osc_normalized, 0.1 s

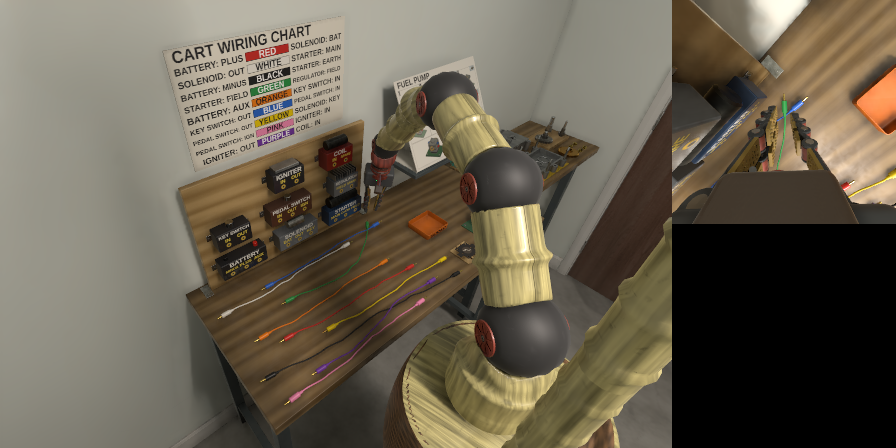R 622 -483 994, 19 -11 -98, -80 -59 -9, 20. Camera 45 434 1833, 47 -59 -65, -78 -63 1

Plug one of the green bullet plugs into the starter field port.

[0.000, 0.000, 0.000, 0.003, 0.003, -0.004, 0.70]
